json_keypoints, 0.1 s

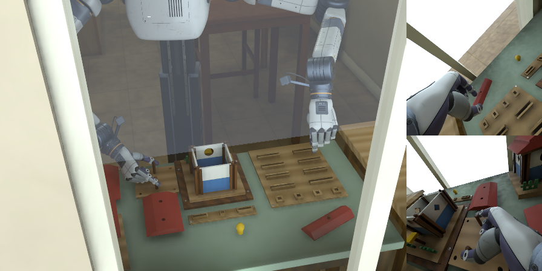R 477 -23 33, -21 81 -55, 98 20 -9, 57, tips 17 5 124, 22 110 123, 6 43 74, -10 40 66, -21 39 59. L 548 470 199, 0 0 -100, -100 0 0, 10, tips 15 -29 124, 15 -64 126, 6 -43 74, -10 -40 66, -22 -39 60. Base. Camera 1729 257 1066, -81 -8 -57, -6 100 -4
{"right": {"points": [502.7, -120.3, 98.6, 439.3, -30.8, 36.5, 514.7, -15.7, 29.4], "thumb": [16.9, 4.5, 124.3], "index": [21.9, 109.9, 122.6], "middle": [6.4, 43.5, 73.8], "ring": [-9.6, 40.1, 65.8], "little": [-21.1, 38.5, 59.4]}, "left": {"points": [548.3, 469.9, 319.1, 533.2, 469.6, 199.1, 562.7, 469.6, 199.1], "thumb": [15.4, -29.2, 124.4], "index": [15.0, -64.1, 125.5], "middle": [6.3, -43.4, 73.9], "ring": [-9.9, -40.2, 65.9], "little": [-21.7, -38.9, 59.9]}, "base": [0.0, 0.0, 0.000]}

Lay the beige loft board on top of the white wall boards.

{"right": {"points": [502.7, -120.1, 98.8, 446.7, -29.0, 36.0, 507.4, -16.8, 30.4], "thumb": [17.9, 11.5, 125.3], "index": [21.9, 106.1, 124.0], "middle": [6.3, 43.5, 73.4], "ring": [-9.6, 40.1, 65.9], "little": [-20.6, 38.6, 58.6]}, "left": {"points": [548.3, 470.0, 319.0, 533.3, 469.7, 199.0, 562.7, 469.7, 198.9], "thumb": [15.3, -29.4, 124.4], "index": [15.6, -64.3, 125.5], "middle": [6.2, -43.4, 74.0], "ring": [-10.3, -40.0, 66.5], "little": [-21.5, -38.9, 60.0]}}
